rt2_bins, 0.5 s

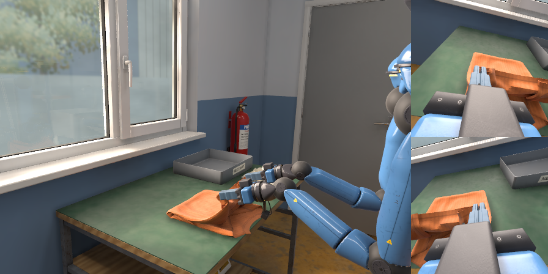R 597 -145 140, 95 -2 -30, -2 -100 0, 3. L 601 97 142, 95 -1 -30, -1 -100 0, 4. Base. Camera 186 983 546, 48 -86 -20, -87 -49 2

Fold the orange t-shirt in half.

0 105 128 100 128 93 128 254 105 128 99 126 93 128 254 128 128 128
